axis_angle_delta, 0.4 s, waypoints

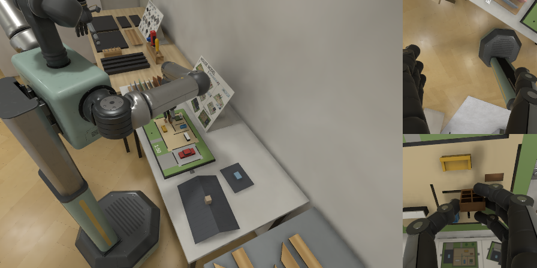R 498 -10 70, 0 -1 -100, 38 92 -1, 29, tips 0 -20 144, 23 14 145, 0 26 147, -23 13 145. L 363 428 425, 0 0 -100, 0 -100 0, 126, tips 0 76 145, 23 -74 147, 0 -74 147, -23 -74 147. Base. Camera -158 -743 995, 54 41 -73, 66 -75 7

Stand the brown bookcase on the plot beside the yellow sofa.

right position: 0.3 4.8 -1.6; rotation: 0.78 -0.62 0.08 0.3; gripper: 1.4; thumb: 0.0 0.9 -0.3; index: 0.0 0.1 0.0; middle: 0.0 -1.6 -0.4; ring: 0.0 0.1 0.0
left position: 0.0 0.0 0.0
base: 0.0 0.0 0.0
